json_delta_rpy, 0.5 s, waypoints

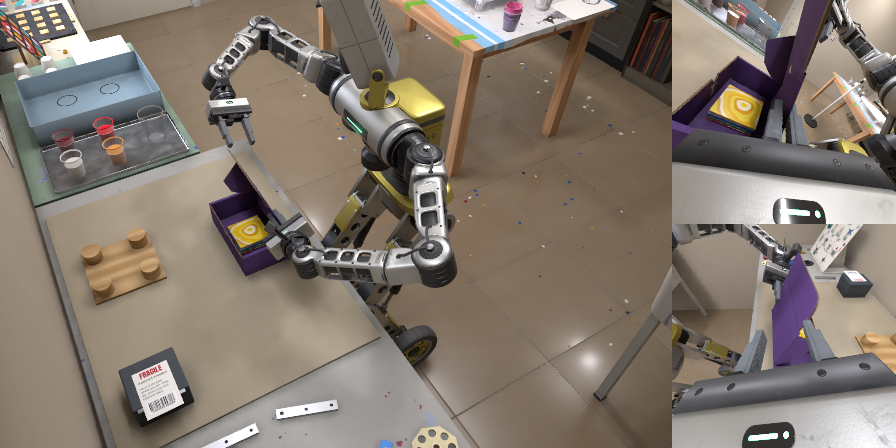R 385 -126 238, 8 93 -37, 97 1 25, 52. L 393 84 145, -6 -98 -19, -93 -2 37, 7. Base. Camera 762 1053 1196, -34 -60 -72, -87 49 0

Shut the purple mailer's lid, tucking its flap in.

{"right": {"position": {"x": 18.2, "y": 59.8, "z": 7.9}, "rotation": {"roll": -0.4, "pitch": -0.6, "yaw": -0.3}}, "left": {"position": {"x": -0.6, "y": -1.0, "z": -0.2}, "rotation": {"roll": -0.1, "pitch": 0.8, "yaw": -0.6}, "grip": 0.00}}
